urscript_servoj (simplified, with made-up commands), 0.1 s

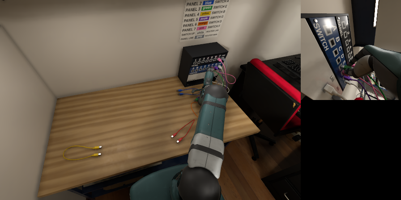R joints 37 77 69 -90 -6, 692 -459 959, 76 -64 -6, 10 2 100, 1, tips 15 35 125, 16 57 125, 7 45 65. Torso joints 613. Base. Head -15 49. Camera 15 153 1562, 64 -17 -75, -26 -97 0
servoj([0.6434, 1.3455, 1.2077, -1.5667, -0.0965])
rq_move(252)
set_thumb([0.015, 0.035, 0.125])
set_index([0.016, 0.057, 0.125])
set_middle([0.007, 0.045, 0.065])
set_torso([0.613])
set_base([0.000, 0.000, 0.0000])
set_head([-0.2585, 0.8504])

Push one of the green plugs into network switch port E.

servoj([0.6407, 1.3529, 1.1964, -1.5614, -0.0923])
rq_move(254)
set_thumb([0.017, 0.046, 0.122])
set_index([0.017, 0.048, 0.122])
set_middle([0.007, 0.045, 0.064])
set_base([0.000, 0.000, 0.0002])
